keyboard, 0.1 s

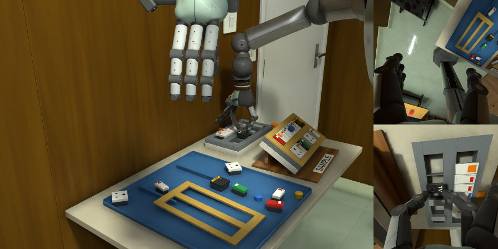R 204 516 1341, 4 100 -3, -78 5 62, 25, tips 0 -23 145, 23 103 129, 0 20 147, -23 103 129. L 23 141 584, 0 100 0, 28 0 96, 126, tips 0 76 145, 23 -74 147, 0 -74 147, -23 -74 147. Base. Camera 598, -1 35 94, 100 2 0

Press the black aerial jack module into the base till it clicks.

R> x9 thumb 0 2 0 middle 0 -2 0
